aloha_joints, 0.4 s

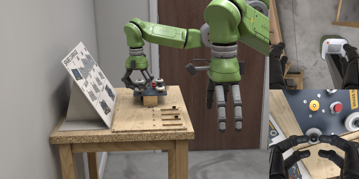R joints 4 21 29 53 134 129 -30, 599 -232 901, 0 0 -100, -94 34 0, 18, tips 19 -17 131, 18 17 131, -18 16 130, -18 -16 130. L joints 29 -36 90 64 73 -162 134, 385 364 1009, 0 0 -100, 0 -100 0, 126, tips 18 74 147, 18 -74 147, -18 -74 147, -18 74 147. Torso joints 771. Base. Camera 584 1164 1336, 2 -95 -30, -100 -1 -5
[0.500, -0.628, 1.571, 1.111, 1.270, -2.834, 2.340, 1.00, 0.018, 0.074, 0.147, 0.018, -0.074, 0.147, -0.018, -0.074, 0.147, -0.018, 0.074, 0.147, 0.067, 0.364, 0.513, 0.920, 2.333, 2.252, -0.524, 0.14, 0.019, -0.017, 0.131, 0.018, 0.017, 0.131, -0.018, 0.016, 0.130, -0.018, -0.016, 0.130, 0.771, 0.000, 0.000, 0.000]

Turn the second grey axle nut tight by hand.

[0.500, -0.626, 1.570, 1.111, 1.270, -2.834, 2.340, 1.00, 0.018, 0.074, 0.147, 0.018, -0.074, 0.147, -0.018, -0.074, 0.147, -0.018, 0.074, 0.147, 0.068, 0.270, 0.641, 0.884, 2.335, 2.248, -1.245, 0.15, 0.019, -0.017, 0.131, 0.018, 0.016, 0.131, -0.018, 0.016, 0.130, -0.018, -0.016, 0.131, 0.771, 0.000, 0.000, 0.000]
